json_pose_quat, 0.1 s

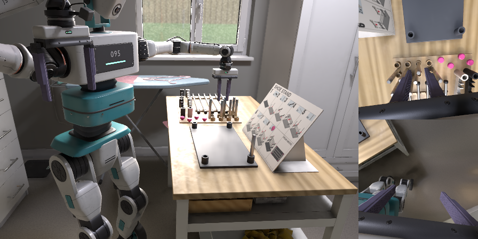R 260 -280 365, 0 0 -100, 0 -100 0, 128. L 337 606 140, 0 0 -100, -77 -64 0, 36. Base. Camera 874 -697 553, -50 79 -36, 84 54 2
{"right": {"position": [0.260, -0.280, 0.365], "rotation": [0.000, 1.000, 0.000, 0.001], "gripper": 0.128}, "left": {"position": [0.337, 0.606, 0.140], "rotation": [0.001, 0.906, -0.422, -0.001], "gripper": 0.036}, "base": [0.000, 0.000, 0.000]}

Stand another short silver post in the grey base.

{"left": {"position": [0.337, 0.606, 0.115], "rotation": [0.000, 0.906, -0.422, 0.000]}}
